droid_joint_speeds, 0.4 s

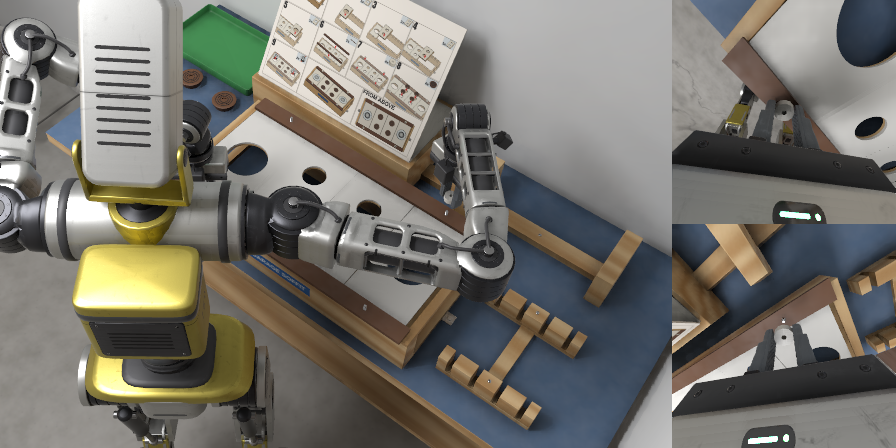R joints 92 109 -90 111 -90 92 60, 261 -519 1018, 0 0 -100, -84 -54 0, 25. L joints 108 4 -111 114 -80 65 104, 288 -34 975, 0 0 -100, 0 -100 0, 25. Torso joints 462. Base. Camera -663 -250 2208, 58 -3 -81, -1 -100 3

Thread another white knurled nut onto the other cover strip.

[-0.10, -0.01, -0.16, -0.02, -0.06, -0.25, -0.01, 0.92, 0.00, 0.00, 0.00, 0.00, 0.00, 0.00, 0.00, 0.91, 0.000, 0.000, 0.000, 0.000]
